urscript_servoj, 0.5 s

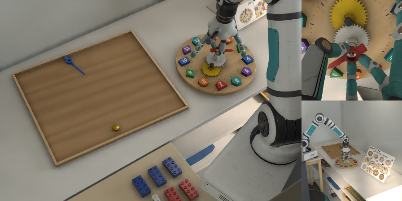R joints 39 29 110 1 40 8, 452 -317 91, 1 0 -100, 67 -74 1, 23, tips 0 -19 146, 95 -31 143, 11 16 147, -12 16 146, -89 -29 145. Torso joints 625. Base. Camera -101 772 1316, 38 -48 -79, -77 -64 2
servoj([0.6844, 0.5042, 1.9192, 0.0108, 0.7053, 0.1469])
rq_move(218)
set_thumb([0.000, -0.019, 0.146])
set_index([0.095, -0.031, 0.143])
set_middle([0.011, 0.016, 0.147])
set_ring([-0.012, 0.016, 0.146])
set_little([-0.089, -0.029, 0.145])
set_torso([0.625])
set_base([0.000, 0.000, 0.0000])

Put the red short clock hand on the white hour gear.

servoj([0.6842, 0.5307, 1.9204, 0.0109, 0.6765, 0.1467])
rq_move(242)
set_thumb([0.000, -0.008, 0.141])
set_index([0.096, -0.031, 0.143])
set_middle([0.005, 0.009, 0.142])
set_ring([-0.005, 0.008, 0.141])
set_little([-0.090, -0.029, 0.145])
set_base([0.000, 0.000, 0.0001])
